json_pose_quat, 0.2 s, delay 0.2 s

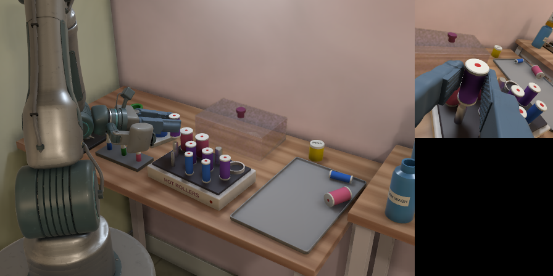R 490 142 149, 82 -51 -26, -52 -85 3, 27. Base. Camera -367 -624 780, 68 53 -51, 60 -80 -2
{"arm": {"position": [0.490, 0.142, 0.149], "rotation": [0.178, 0.767, -0.207, 0.581], "gripper": 0.027}, "base": [0.000, 0.000, 0.000]}

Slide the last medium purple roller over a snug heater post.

{"arm": {"position": [0.490, 0.142, 0.137], "rotation": [0.172, 0.764, -0.212, 0.585], "gripper": 0.001}}
